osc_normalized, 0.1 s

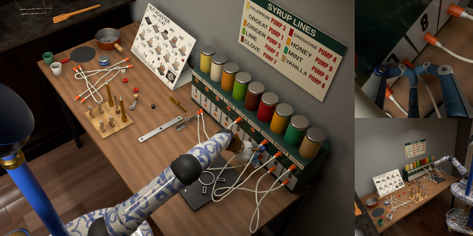R 756 -15 55, 58 -28 -77, -82 -21 -54, 1, tips 0 -6 129, 9 4 134, -9 4 135. Base. Camera -20 -502 1324, 38 53 -76, 81 -59 0

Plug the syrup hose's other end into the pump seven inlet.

[-0.035, 0.002, 0.001, 0.000, 0.000, 0.000, 0.89, 0.000, 0.000, 0.000, -0.007, -0.002, -0.002, 0.000, 0.000, 0.000, 0.000, 0.000, 0.000]
